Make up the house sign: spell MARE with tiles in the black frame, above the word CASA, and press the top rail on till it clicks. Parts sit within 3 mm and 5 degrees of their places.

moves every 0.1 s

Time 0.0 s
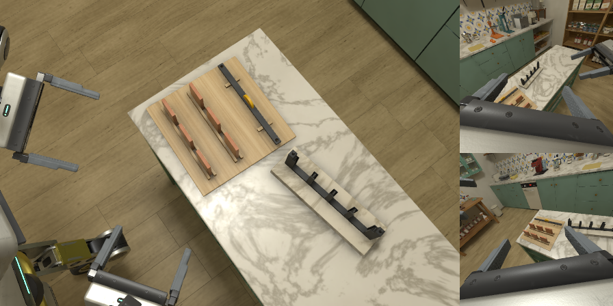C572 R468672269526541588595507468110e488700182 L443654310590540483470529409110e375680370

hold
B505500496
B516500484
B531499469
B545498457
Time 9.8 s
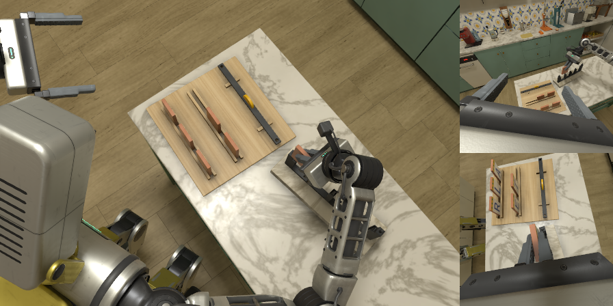C572 R545731322464583542576500565009e542711235 L440654346587540529518529406110e351680366

R542500465500498500500
R542500466500497500500
R542500466
R542500465499498499500
R541501466499498499500
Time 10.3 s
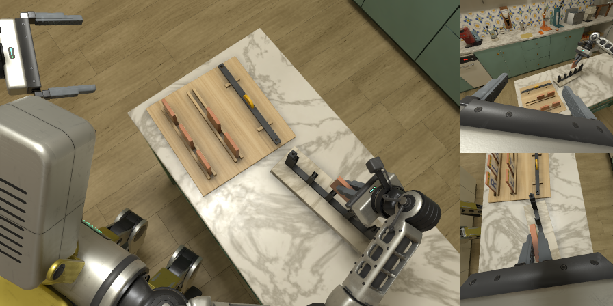C572 R565732304462583541573500568009e542707229 L440654346587540529518529406110e351680366

R539505468500498500500
R534510472500498500500
R522513482
R510514492499499499500
R504509498
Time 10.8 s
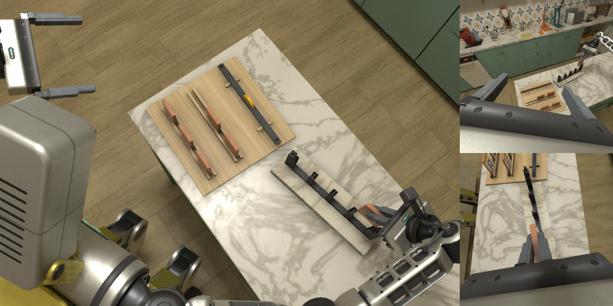C572 R582736290461583539571500571009e543705231 L440654346587540529518529406110e351680366

R501503500
R500500501
hold
hold
R500509500
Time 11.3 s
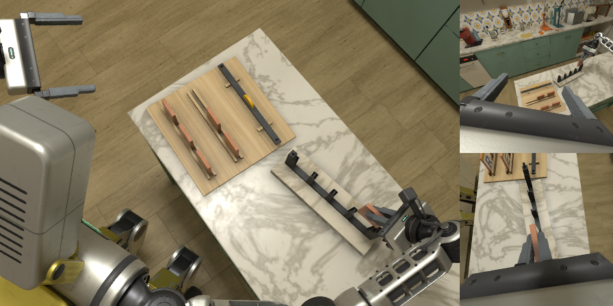C572 R582738290461584539571500571009e543705232 L440654346587540529518529406110e351680366

R500518500
R500526500
R500530500
R500532500
R500531500
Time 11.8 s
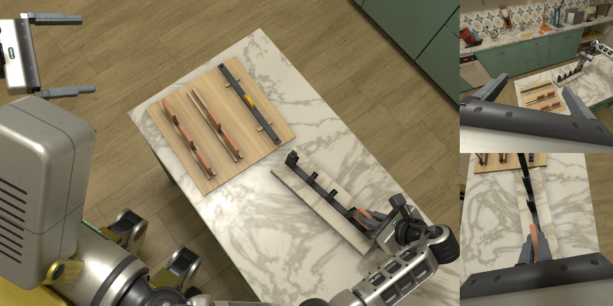C572 R582753290461583539571500571009e542710231 L440654346587540529518529406110e351680366

R500524500
R500516500
R500507500
hold
R500501500
hold
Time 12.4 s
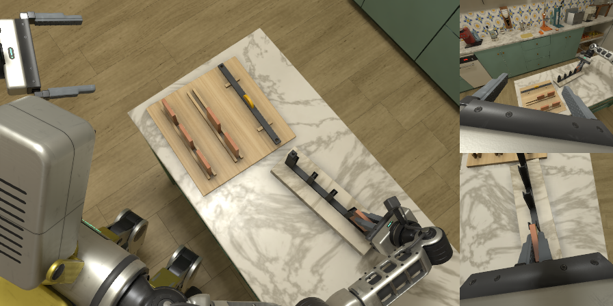C572 R582758290461583539571500571009e541712232 L440654346587540529518529406110e351680366

R500501500500500500527
hold
hold
R500500500
R500498500
R500488500
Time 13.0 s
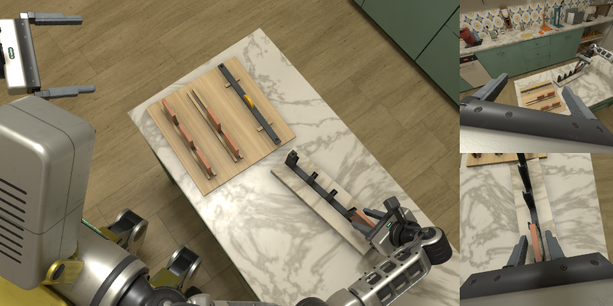C572 R582759290461583539571500571036e541713232 L440654346587540529518529406110e351680366

R499476501
R493465504
R484460510500501500500
R471471518500502500500
R459487525500502500500
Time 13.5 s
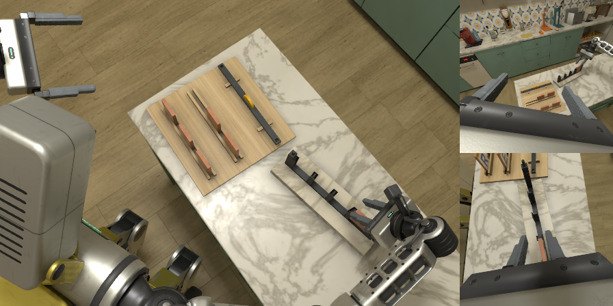C572 R575742295462584540572500570036e542709227 L440654346587540529518529406110e351680366

R453497528500502501500
R452499529500502501500
R452500529500502501500
R451501530500502500500
R451501530500502500500
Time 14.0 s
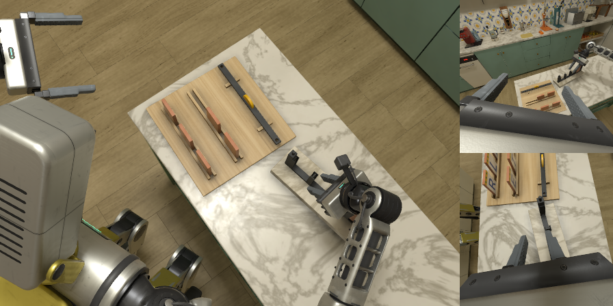C572 R550742311464584540574500567036e541711224 L440654346587540529518529406110e351680366

R452500529500502500500
R453500529501502500500
R453500529501502501500
R453500529500502501500
R453500529500503500500
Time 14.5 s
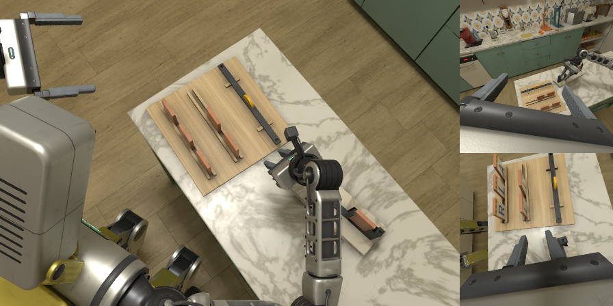C572 R525742327465584542577500564036e540716235 L440654346587540529518529406110e351680366

R452500529
R452500528500502500500
R453500528500502500500
R453500529500502500500
R453499529500503500500
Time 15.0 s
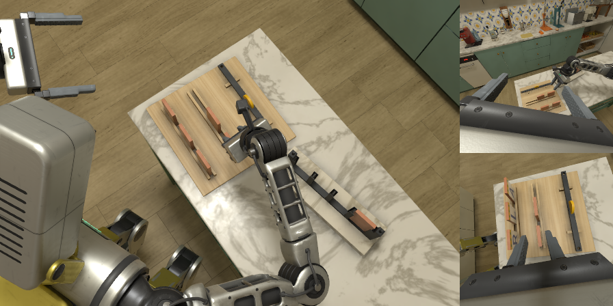C572 R499742343467584543580500561036e537721254 L440654346587540529518529406110e351680366

R453500529
R453502528500502500500
R453504528500502500500
R453508528500503500500
R454512528
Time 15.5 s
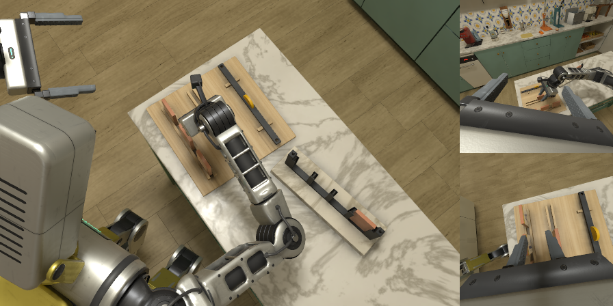C572 R474744359469585544582500557036e525722276 L440654346587540529518529406110e351680366

R457516526500502500500
R463518522500502500500
R473515516501502500500
R483511511
R492506505
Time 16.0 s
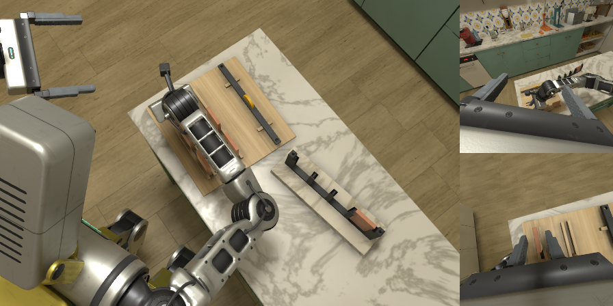C572 R457751370471585545584500554036e513724288 L440654346587540529518529406110e351680366

R498502501500500500500
hold
R500500500
hold
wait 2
R500508500
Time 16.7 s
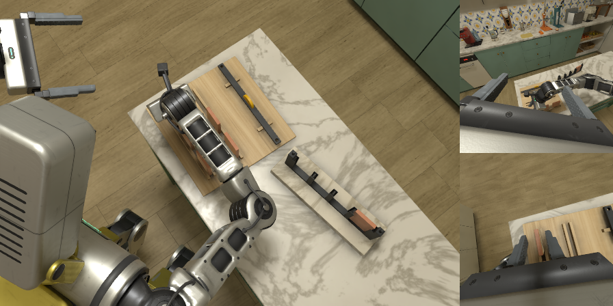C572 R456752370471584545584500554036e513725289 L440654346587540529518529406110e351680366

R500516500
R500523500
R500524499
R500521500
R500516500
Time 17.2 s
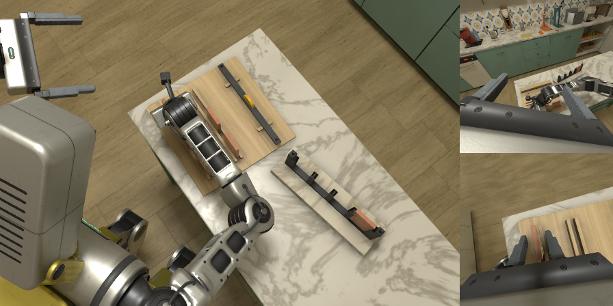C572 R456763370471585545584500554036e512729286 L440654346587540529518529406110e351680366

R500508500
hold
R500500500
R500500500500500500464
hold
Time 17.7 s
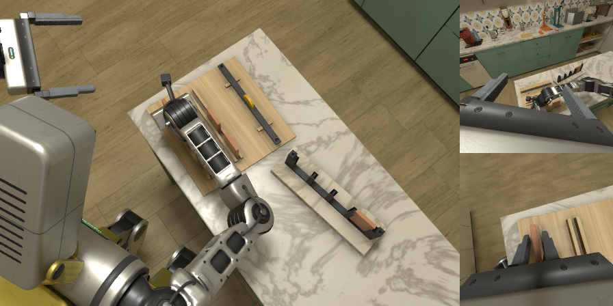C572 R456765370471585545584500554011e511730286 L440654346587540529518529406110e351680366

hold
hold
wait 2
R500488500
R500475500
R500460500
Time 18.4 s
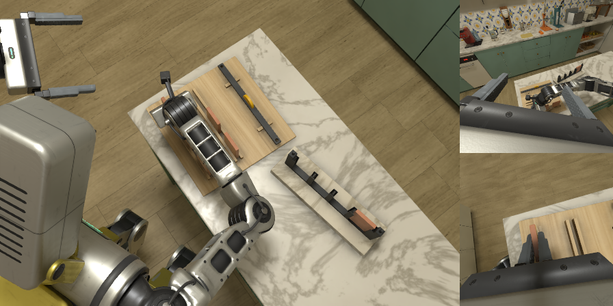C572 R457760370471584545584500554009e512728287 L440654346587540529518529406110e351680366

R500451500
R503446498
R509448494e506478506
R523461487500499500500
R537476479500498500500
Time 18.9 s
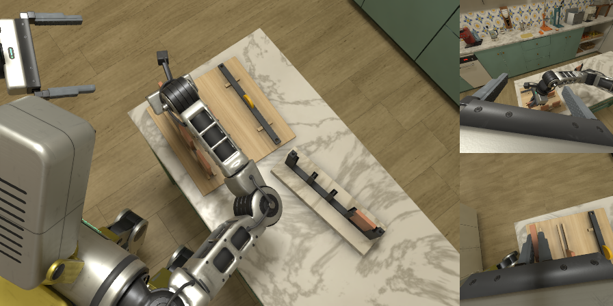C572 R461734367471585545584500555009e516717289 L440654346587540529518529406110e351680366

R546489474500497500500
R548497473500497500500
R548501473499497500500
R549501473499497500500
R549501472500497500500
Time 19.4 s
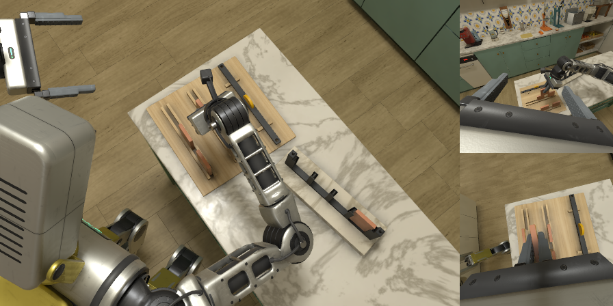C572 R486732352469585543581500559009e531717270 L440654346587540529518529406110e351680366

R549500472500498500500
R549500472499498500500
R548500473499497500500
R548501473500497500500
R549500473500498500500
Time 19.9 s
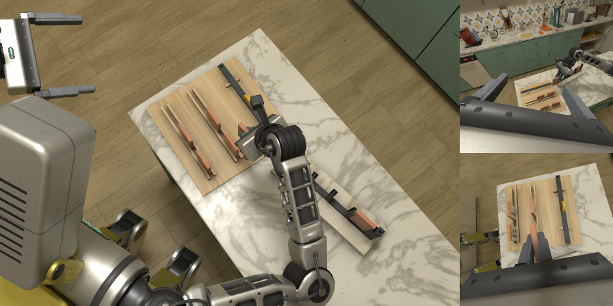C572 R512732337466584542578500563009e539716249 L440654346587540529518529406110e351680366

R549500472500498500500
R548500473500497500500
R548501472
R548500473500498500500
R548500472499497500500
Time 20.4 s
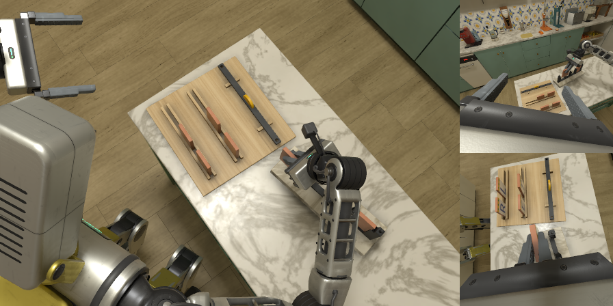C572 R538732321464584541575500566009e541712234 L440654346587540529518529406110e351680366

R549500473499497499500
R549500473500498499500
R548500473500498500500
R545504475500498500500
R539509478500498499500
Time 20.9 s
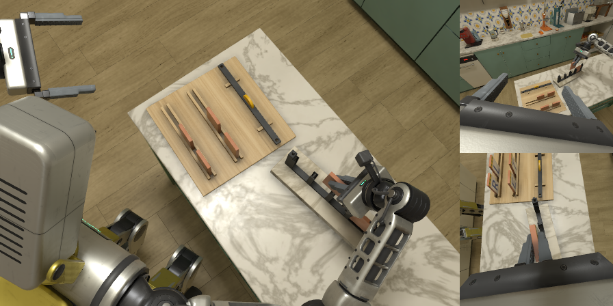C572 R563732306462584539572500569009e542709230 L440654346587540529518529406110e351680366

R526513485
R513514493
R504510498
hold
hold
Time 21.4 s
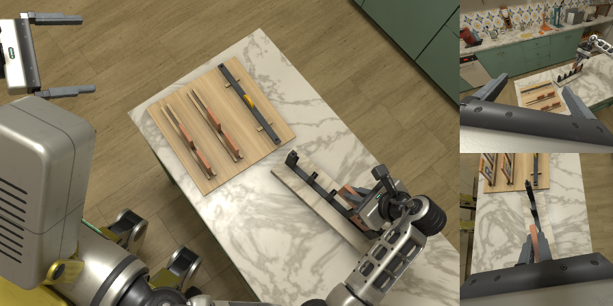C572 R570737302463585538571500570009e542709231 L440654346587540529518529406110e351680366

hold
hold
R500509500
R500518500
R499526500
R500530500
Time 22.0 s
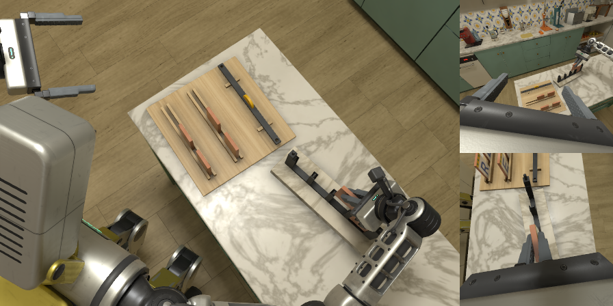C572 R570744302463585538571500570009e541711230 L440654346587540529518529406110e351680366

R500532500
R500531501
R500524500
R500516500
R500507500
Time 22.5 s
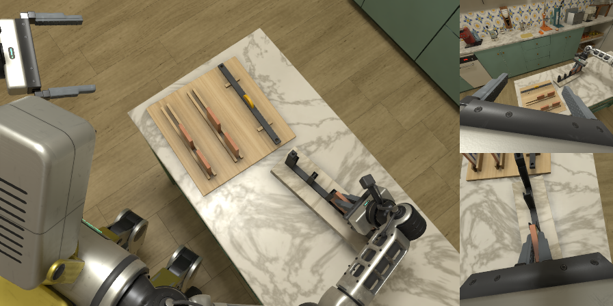C572 R570758302463584538571500570009e540716229 L440654346587540529518529406110e351680366

hold
hold
R500502500500500500527
hold
hold
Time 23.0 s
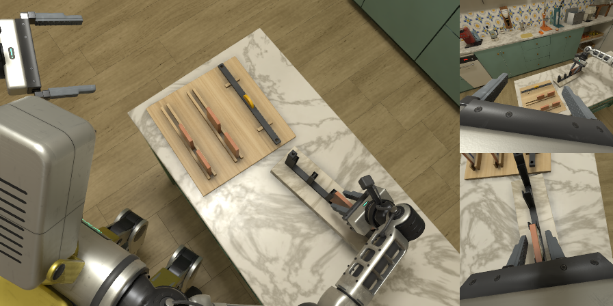C572 R570759302463584538571500570036e540716229 L440654346587540529518529406110e351680366

hold
R500497500
R500488500
R499477500
R493466502
R485462505
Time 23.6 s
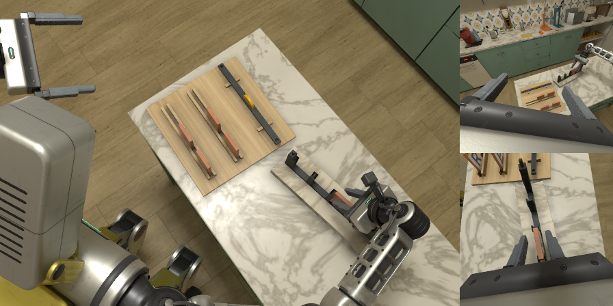C572 R569750302463584538571499570036e541713228 L440654346587540529518529406110e351680366

R471472509499501500500
R457485514499503500500
R450495516499504500500
R450499516499503500500
R450501516500503500500
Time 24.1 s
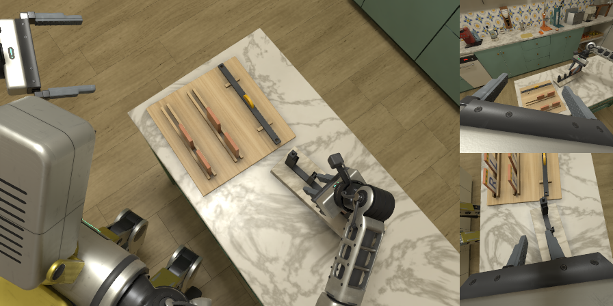C572 R548742310465586538574500567036e540712223 L440654346587540529518529406110e351680366

R449501516500503500500
R449500516500503500500
R449500516499503500500
R450500516499503500500
R450500516500503500500
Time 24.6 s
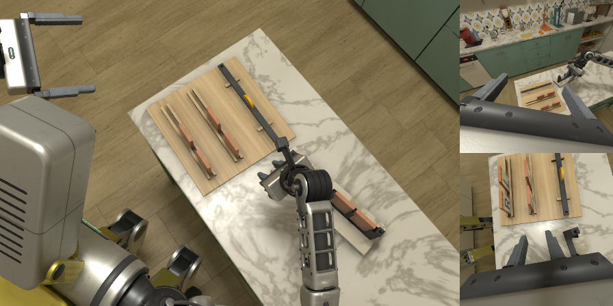C572 R521742319468586539578500562036e540715228 L440654346587540529518529406110e351680366

R450501516500503500500
R450502516500503500500
R450506516499504500500
R451510515499504500500
R456515514499503500500
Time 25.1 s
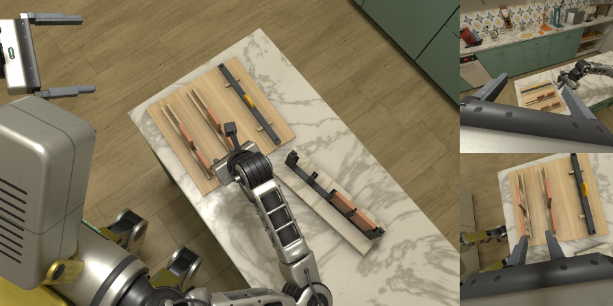C572 R494745328472587540582500557036e538722244 L440654346587540529518529406110e351680366

R462518512500503499500
R472517509
R482513505500501500500
R492507502
hold
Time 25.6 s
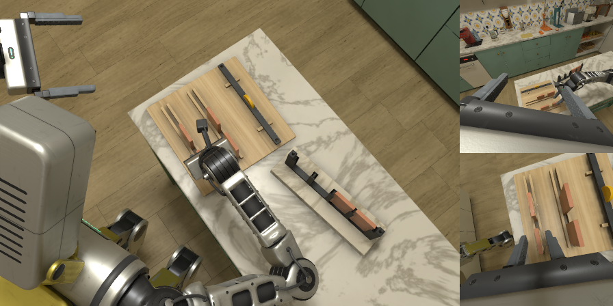C572 R481752332474587541584500554036e533728254 L440654346587540529518529406110e351680366

hold
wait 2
R500508500
R500517500
R500523500
R500525500
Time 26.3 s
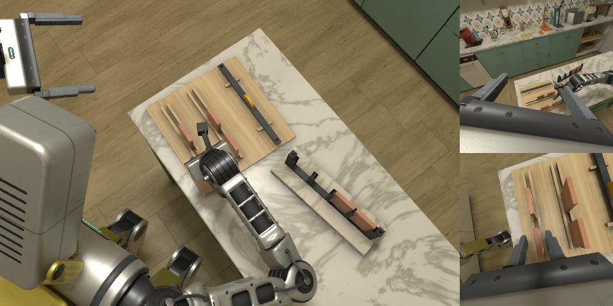C572 R481758333473587541584500555036e533730252 L440654346587540529518529406110e351680366

R500522500
R501515500
R500508499
hold
hold
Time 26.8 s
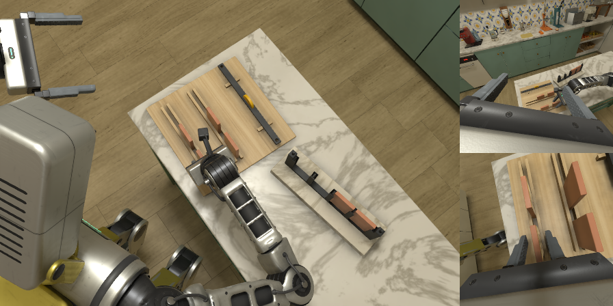C572 R481765332473587541584500555036e532733250 L440654346587540529518529406110e351680366

R500500500500500500464
hold
hold
hold
hold
hold
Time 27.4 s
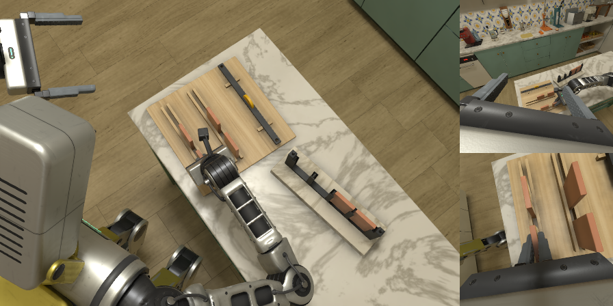C572 R481765332473587541584500555009e532733249 L440654346587540529518529406110e351680366

R500489500
R500476500
R500461501
R501453500
R503448500
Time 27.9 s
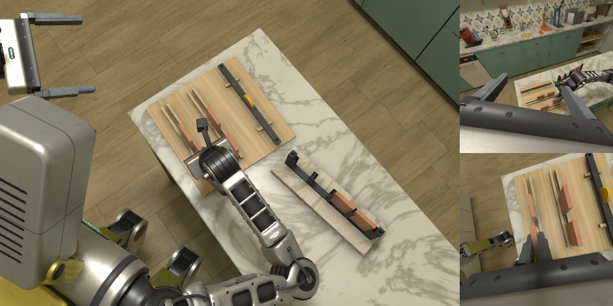C572 R481747332474587541584500554009e534727254 L440654346587540529518529406110e351680366

R507449499
R521459495500498500500
R537472492500497500500
R548486490500496500500
R551496489500496500500
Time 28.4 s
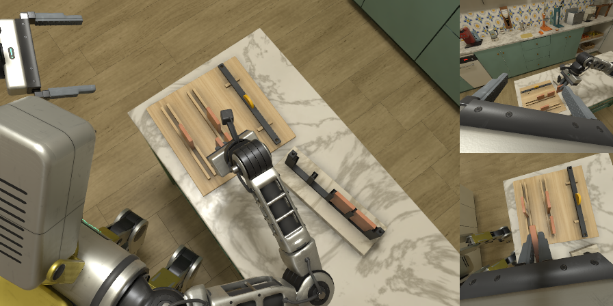C572 R498731328472587540581500558009e539717250 L440654346587540529518529406110e351680366

R552500488500496500500
R552500488500496500500
R552500489500496500500
R552501489500496500500
R553500489500496499500
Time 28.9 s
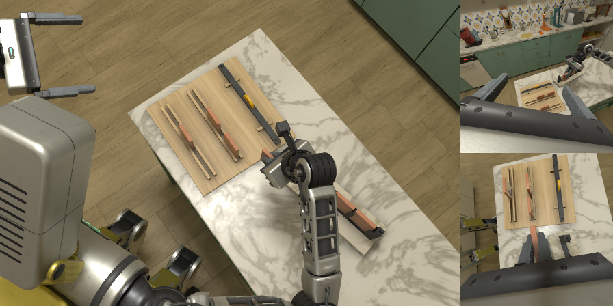C572 R526732321468587538576500564009e541714236 L440654346587540529518529406110e351680366

R553500489500497499500
R552500489500497500500
R552501488500496500500
R548504489500496499500
R542509491500497499500
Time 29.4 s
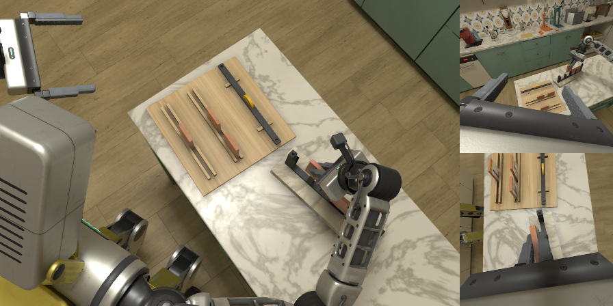C572 R553733315466587536572500569009e542711234 L440654346587540529518529406110e351680366

R528513495499498499500
R514514497
R504509499
hold
hold
hold
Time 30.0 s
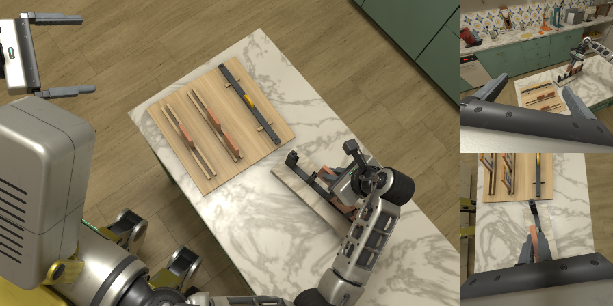C572 R559737313466587534571500570009e542711236 L440654346587540529518529406110e351680366

hold
R500509501
R500519501
R500527500
R500530500
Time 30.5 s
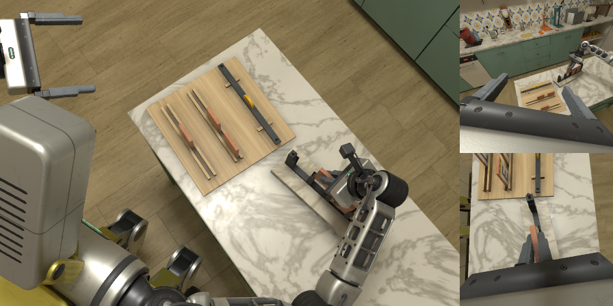C572 R559746313466587534571500570009e541713235 L440654346587540529518529406110e351680366

R500531500
R500530500
R500524500
R500516500
R500507500
